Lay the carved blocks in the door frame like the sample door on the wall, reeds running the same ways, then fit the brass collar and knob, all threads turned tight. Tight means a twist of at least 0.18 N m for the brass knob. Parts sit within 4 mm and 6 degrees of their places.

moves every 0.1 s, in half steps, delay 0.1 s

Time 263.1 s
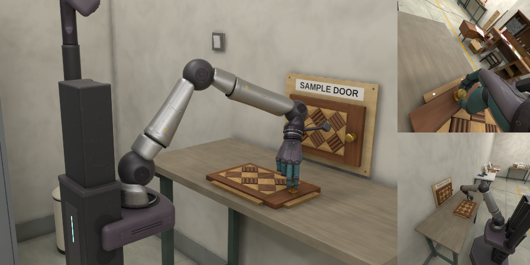C515 R574631585501600500460501408020t511529624i524563625m506564625r490543556l478541551e500548601

R496500498500546502500t513527490
R496500500500520502500i498489496
Rt515526491
Rt516525491
Rt517525491
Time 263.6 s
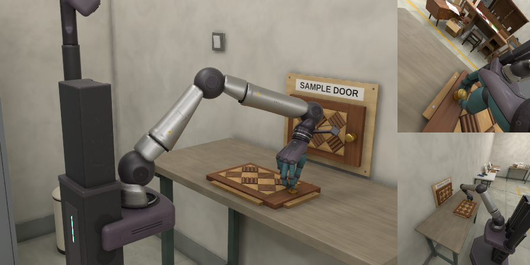C515 R574631585500600500431500428020t509530623i525563625m506565625r490543556l478542551e507554600

Rt512519495i497492498m500491497
Rt504506499i499497499m500497499
Rt499499500i500501500m500501500
Rt500497500i500503500m500503500
Rt500495500i500504500m500505500
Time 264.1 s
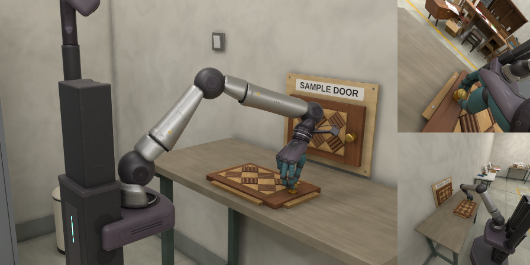C515 R574631585500600500431500428022t509528624i525565625m506566625r490543556l478542551e507554600

Rt504488500i500511500m500512500r500498503l501498503
Rt505491500i499510500m500509500r500497504l500499503
Ri499506500m500504500r500498506l500499504
Rt503499500l500499502
Rr500500503l501498504
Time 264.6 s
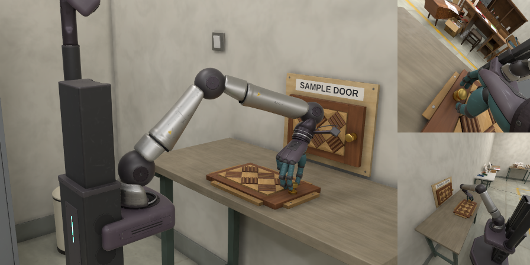C515 R574631585500600500430500428044t513518624i524576625m506577625r490540560l478541554e507554600

R498496498t501494501i500506500m500506500r500500502l501499504
R498484498t501487501i500514500m500514500r500500502
R498468498500498500500r500500502
R494448499500484500500i500508500r500500502l500500501
R490436499500468500500
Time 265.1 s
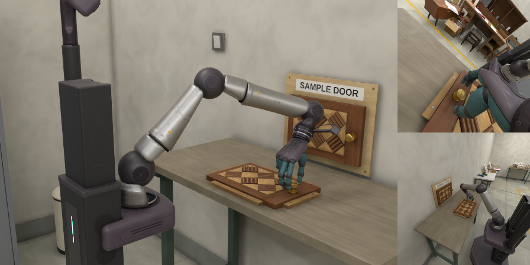C515 R574630585500600500430500428065t515507625i524587625m507587625r490540564l479539559e507553600

R484428500500450500500
R480430500500438500500
R478432498500428500500
R476438498500422500500
R476446498500422500500
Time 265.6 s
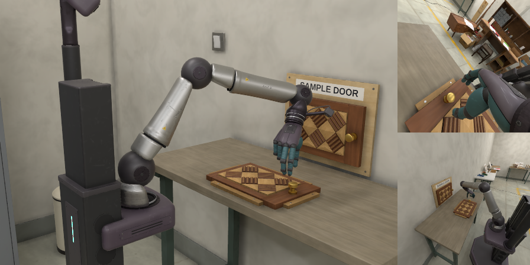C515 R571616585500600500457500410070t515504625i524589625m506589625r490540566l478539559e495545599

R476454498498426500500
R480462498498436500500
R484470498498446500500
R490480499500466500500
R494490499500482500500
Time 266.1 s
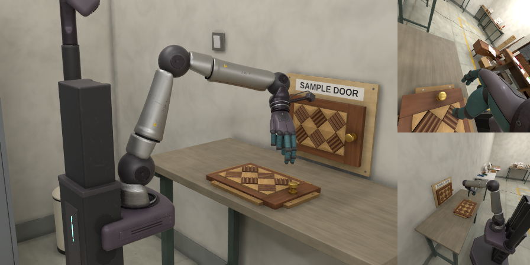C515 R567607584500600500505500400070t515504625i524589625m506589625r490540566l478539559e479535593

hold
hold
R498498498
hold
hold
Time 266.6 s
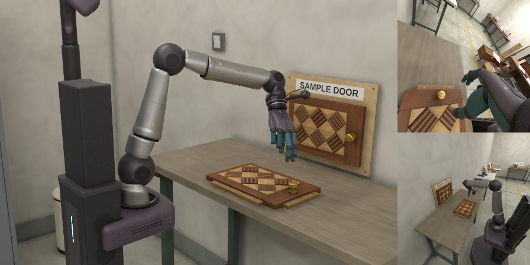C515 R567606585500600499513500401070t515504625i524589625m506589625r490540566l478539559e477534592

hold
hold
hold
hold
hold
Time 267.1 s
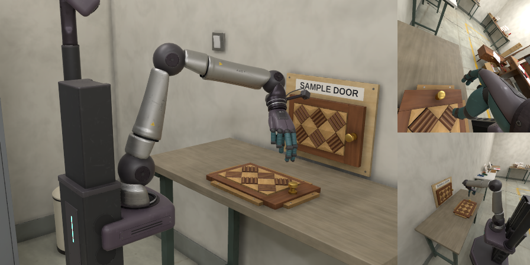C515 R567606585500600499513500401070t515504625i524589625m506589625r490540566l478539559e477534592

done
